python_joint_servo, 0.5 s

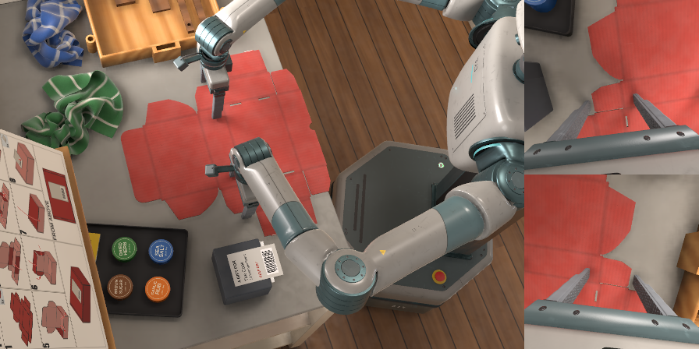R joints 88 11 -90 63 -89 87 -151, 728 -27 15, -2 5 -100, 40 -92 -5, 102. L joints 101 42 -110 102 -84 73 -99, 618 230 15, 2 -5 -100, 39 -92 5, 101. Torso joints 583. Base. Camera 672 849 1616, -6 -39 -92, -99 -11 11
right.servo_j([1.536, 0.189, -1.566, 1.101, -1.558, 1.521, -2.639])
right.gripper.move(0.102)
left.servo_j([1.763, 0.731, -1.914, 1.778, -1.468, 1.278, -1.727])
left.gripper.move(0.101)
torso.move(0.583)
base.move(0.000, 0.000, 0.000)

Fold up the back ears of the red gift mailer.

right.servo_j([1.569, 0.126, -1.622, 1.118, -1.615, 1.560, -2.548])
right.gripper.move(0.099)
left.servo_j([1.787, 0.610, -1.952, 1.689, -1.428, 1.376, -1.709])
torso.move(0.582)
